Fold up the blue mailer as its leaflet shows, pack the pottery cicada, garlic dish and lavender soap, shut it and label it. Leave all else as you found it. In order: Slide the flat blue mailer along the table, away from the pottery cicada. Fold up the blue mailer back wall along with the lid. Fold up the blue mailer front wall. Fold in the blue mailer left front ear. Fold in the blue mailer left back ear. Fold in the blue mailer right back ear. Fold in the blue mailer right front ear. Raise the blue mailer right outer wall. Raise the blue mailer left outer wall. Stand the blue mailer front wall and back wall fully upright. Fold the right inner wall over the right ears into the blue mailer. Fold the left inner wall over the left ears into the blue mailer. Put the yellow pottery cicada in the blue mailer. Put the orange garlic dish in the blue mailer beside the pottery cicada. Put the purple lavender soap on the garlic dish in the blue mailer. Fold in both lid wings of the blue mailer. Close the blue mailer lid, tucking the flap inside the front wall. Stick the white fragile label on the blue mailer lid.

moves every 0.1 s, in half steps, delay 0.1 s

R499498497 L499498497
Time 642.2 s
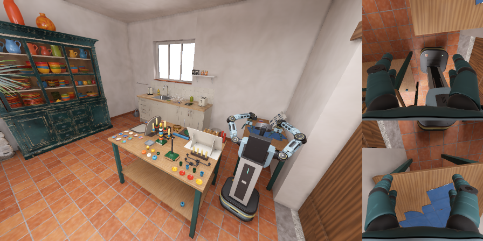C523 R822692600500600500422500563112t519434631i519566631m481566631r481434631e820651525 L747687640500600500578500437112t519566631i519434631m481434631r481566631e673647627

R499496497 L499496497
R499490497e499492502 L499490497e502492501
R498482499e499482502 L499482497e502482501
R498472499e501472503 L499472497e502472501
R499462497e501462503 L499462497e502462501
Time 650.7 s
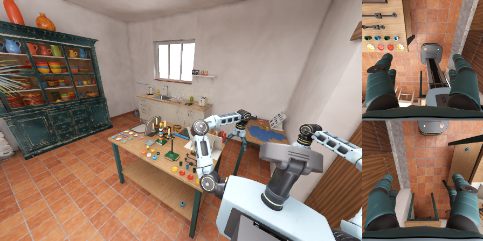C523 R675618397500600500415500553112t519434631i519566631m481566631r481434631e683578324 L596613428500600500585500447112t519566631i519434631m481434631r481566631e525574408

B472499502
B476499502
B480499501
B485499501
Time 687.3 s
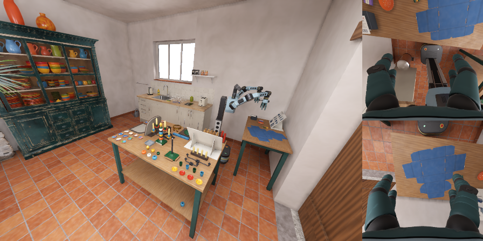C523 R812618688500600500542500591112t519434631i519566631m481566631r481434631e738577671 L833613770500600500458500409112t519566631i519434631m481434631r481566631e802574839

hold
hold
hold
hold
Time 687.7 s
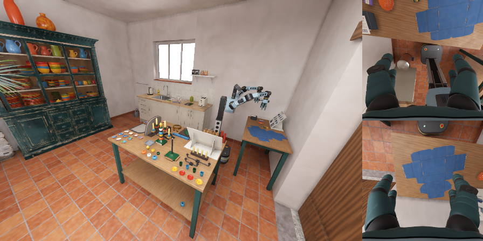C523 R812619688500600500542500591112t519434631i519566631m481566631r481434631e738578671 L833613770500600500458500409112t519566631i519434631m481434631r481566631e802574839

hold
L497502497497500501500
L497510482494500506500
L496526459483500514500
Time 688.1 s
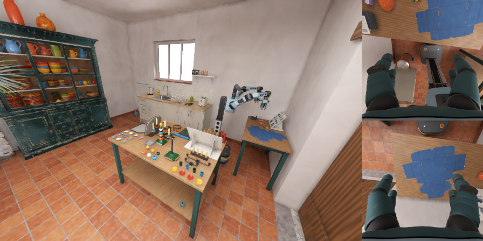C523 R812618688500600500542500591112t519434631i519566631m481566631r481434631e738578671 L833613770500600500458499409112t519566631i519434631m481434631r481566631e802574839

L493542429472498523500e530522478
L489556398458494533500e540532473
L487564373447488544500e550546465
L490570348437478554500e560564462
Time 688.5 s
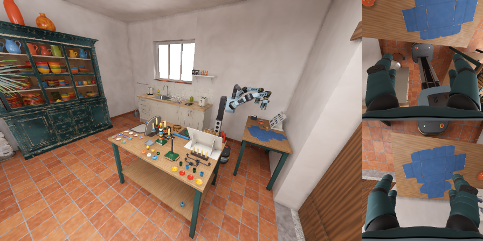C523 R812618688500600500542500591112t519434631i519566631m481566631r481434631e738578671 L832619759488598486460482410112t519566631i519434631m481434631r481566631e806577836

L497572332431464562500e565580457
L515572323426448569500e566596455
L538576323426432576500e564614457
L565592336430418577500e557630459
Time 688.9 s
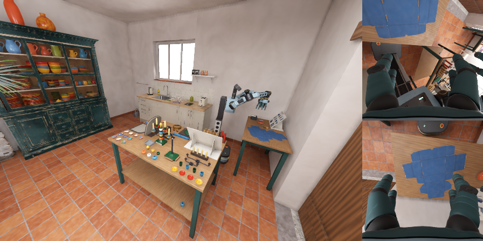C523 R812618688500600500542500591112t519434631i519566631m481566631r481434631e738578671 L831631731463577448488441420112t519566631i519434631m481434631r481566631e817589828

L588618358440408573500e547648462
L603656390453398565500e533656466
L613696426472388558500e518666470
L623718469493378556500e502662480
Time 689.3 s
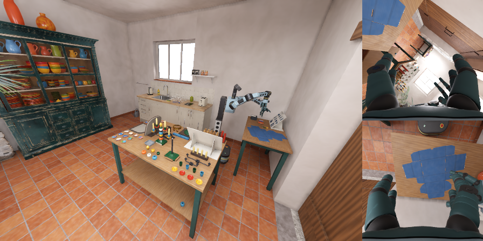C523 R812619687500600500542500591112t519434631i519566631m481566631r481434631e738578671 L844648704474536410550425456112t519566631i519434631m481434631r481566631e825611821

L633714518512370562500e491642487
L636686563526368571500e485612493
L627648596532372581500e484582497
L599614614533384590500e488552498
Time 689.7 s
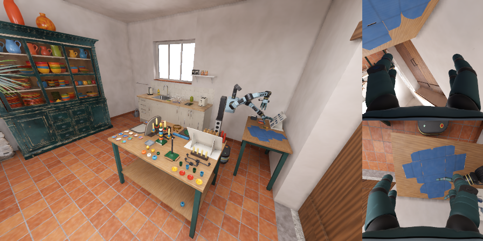C523 R812619688500600500542500591112t519434631i519566631m481566631r481434631e738577671 L868682702529537411587451508112t519566631i519434631m481434631r481566631e825635818

L560586619530398593500e492532500
L521562609524416591500e496516499
L491542591520432586500e497512497
L472524571514448578500e497508495
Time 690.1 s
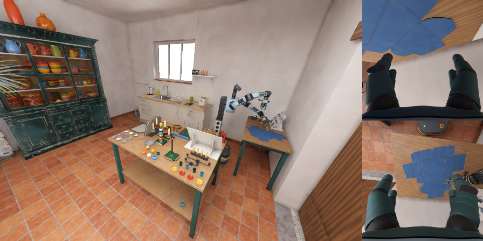C523 R812619688500600500542500591112t519434631i519566631m481566631r481434631e738578671 L882700722545570446581492558112t519566631i519434631m481434631r481566631e823642819

L461512551511464566500
L464504535507476550500
L473500521505486533500
L484498512503492518500
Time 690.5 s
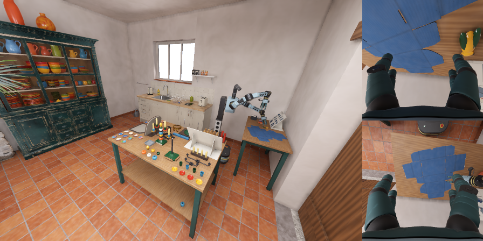C523 R812618688500600500542500591112t519434631i519566631m481566631r481434631e738577671 L877704732525588460563517576112t519566631i519434631m481434631r481566631e823643819

hold
hold
hold
hold
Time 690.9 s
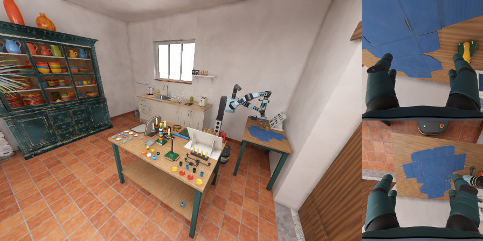C523 R812618688500600500542500591112t519434631i519566631m481566631r481434631e738577671 L875704734519590462558521579112t519566631i519434631m481434631r481566631e823643819

hold
L496498501
L495496503
hold
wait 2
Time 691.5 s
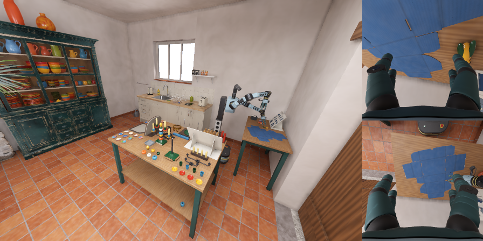C523 R812618688500600500542500591112t519434631i519566631m481566631r481434631e738577671 L874704734519590462558521579112t519566631i519434631m481434631r481566631e823642819

R518542483494482492500t500504500i500496500m500496500r500504500 L497534501t500495500i500505500m500505500r500495500
R538584464486464483500t500512500i500488500m500488500r500512500 L497566501499502502500t500488500i500512500m500512500r500488500
R553616449482452476500t500512500 L496588499t500488500i500512500m500512500r500488500
R557626444481448473500t500511500i500489500m500489500r500511500 L498582499t500489500i500511500m500511500r500489500
